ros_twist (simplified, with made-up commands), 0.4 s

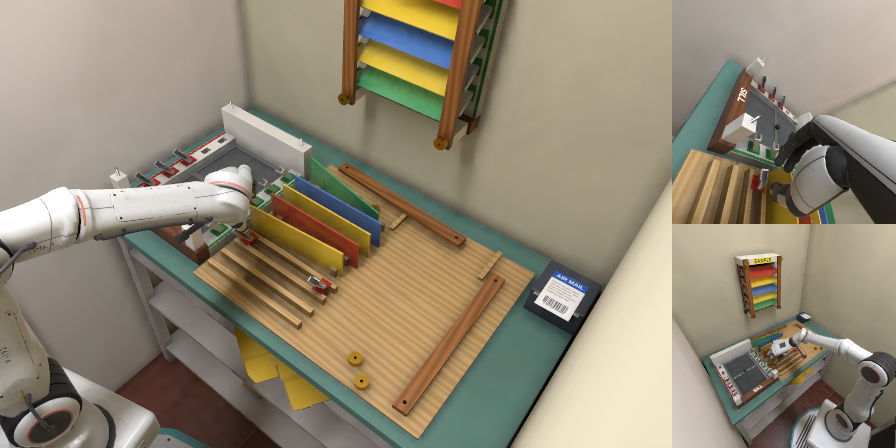R 600 -69 117, 33 -10 -94, 60 79 13, 27, tips 21 43 176, 33 90 178, 9 91 177, -14 57 94, -30 56 84. Base. Camera -129 -638 1034, 64 28 -72, 42 -91 2

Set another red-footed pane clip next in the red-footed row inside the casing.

twist: {linear: {x: 0.000, y: 0.004, z: -0.056}, angular: {x: 0.00, y: 0.00, z: -0.07}}
gripper: {position: 0.027}
thumb: {thumb_x: 0.000, thumb_y: 0.000, thumb_z: 0.000}
index: {index_x: 0.000, index_y: 0.000, index_z: 0.000}
middle: {middle_x: 0.000, middle_y: 0.000, middle_z: 0.000}
ring: {ring_x: 0.000, ring_y: 0.000, ring_z: 0.000}
little: {little_x: 0.000, little_y: 0.000, little_z: 0.000}
cmd_vel: {linear: {x: 0.000, y: 0.000}, angular: {z: 0.000}}
